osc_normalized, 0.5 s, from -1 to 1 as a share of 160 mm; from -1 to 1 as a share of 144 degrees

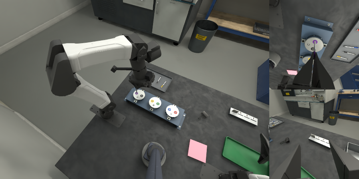R 283 -368 128, 80 53 -27, 58 -80 14, 75. L 220 211 116, 0 -25 -97, 100 2 -1, 4. Camera -99 36 633, 48 28 -83, 51 -86 0

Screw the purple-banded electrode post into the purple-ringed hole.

[0.000, 0.000, 0.000, 0.000, 0.000, 0.000, -1.00, 0.003, 0.000, -0.001, -0.005, 0.001, -0.355, 0.98]
